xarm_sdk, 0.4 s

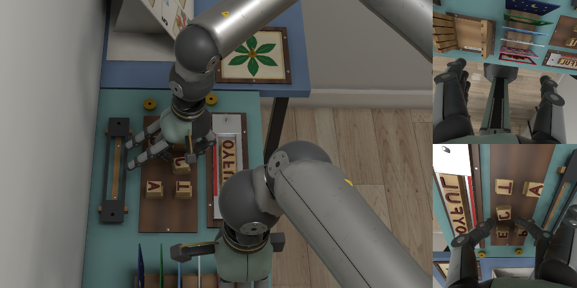R 542 -369 60, 6 0 -100, 99 10 6, 34, tips 0 -27 145, 23 102 129, 0 25 147, -23 101 131. L 485 -28 251, 0 0 -100, 0 -100 0, 126, tips 0 76 145, 23 -74 147, 0 -74 147, -23 -74 147. Base. Camera 597 361 1214, -9 -54 -84, -99 9 5
right.set_servo_cartesian([541.8, -368.6, 59.7, 176.4, 0.4, 95.6])
right.set_gripper_position(228)
right.move_thumb(0.0, -26.6, 144.7)
right.move_index(23.0, 102.4, 129.4)
right.move_middle(0.0, 25.0, 146.7)
right.move_ring(-23.0, 101.0, 130.7)
left.set_servo_cartesian([484.5, -28.2, 250.6, -179.9, 0.1, 0.0])
left.set_gripper_position(850)
left.move_thumb(0.0, 75.7, 144.9)
left.move_index(23.0, -74.1, 146.5)
left.move_middle(0.0, -74.1, 146.5)
left.move_ring(-23.0, -74.1, 146.5)
base.move(0.0, 0.0, 0.0)

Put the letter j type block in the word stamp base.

right.set_servo_cartesian([541.6, -367.4, 52.5, 176.4, 0.3, 95.7])
right.set_gripper_position(230)
right.move_thumb(0.0, -26.7, 144.7)
right.move_index(23.0, 102.7, 129.3)
right.move_middle(0.0, 24.6, 146.7)
right.move_ring(-23.0, 103.2, 128.5)
left.set_servo_cartesian([484.7, -27.9, 250.5, -179.9, 0.2, 0.0])
base.move(-0.1, 0.0, 0.0)
